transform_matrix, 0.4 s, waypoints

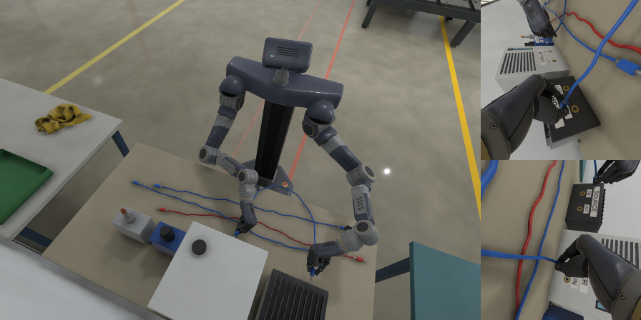R 609 47 46, 66 -34 -67, 45 89 0, 0, tips 13 43 125, 17 51 126, 6 45 62, -10 43 56, -22 42 51. L 657 364 104, 74 0 -67, -1 100 0, 4, tips 15 -34 124, 16 -60 126, 6 -45 62, -10 -43 56, -22 -42 51. Base. Camera 945 148 1058, -55 -19 -81, -37 93 4
right matrix: -0.595 0.453 0.664 0.609 0.305 0.891 -0.336 0.047 -0.744 0.002 -0.669 0.046; gripper: 0.000; thumb: 0.013 0.043 0.125; index: 0.017 0.051 0.126; middle: 0.006 0.045 0.062; ring: -0.010 0.043 0.056; little: -0.022 0.042 0.051
left matrix: -0.668 -0.006 0.744 0.657 -0.005 1.000 0.003 0.364 -0.744 -0.002 -0.668 0.104; gripper: 0.004; thumb: 0.015 -0.034 0.124; index: 0.016 -0.060 0.126; middle: 0.006 -0.045 0.062; ring: -0.010 -0.043 0.056; little: -0.022 -0.042 0.051
base: 0.000 0.000 0.000

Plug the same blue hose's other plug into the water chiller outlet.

right matrix: -0.570 0.524 0.633 0.606 0.353 0.852 -0.388 0.038 -0.742 0.003 -0.670 0.017; thumb: 0.016 0.058 0.120; index: 0.020 0.035 0.120; middle: 0.006 0.045 0.063
left gripper: 0.000; thumb: 0.016 -0.050 0.119; index: 0.019 -0.044 0.121; little: -0.021 -0.041 0.051
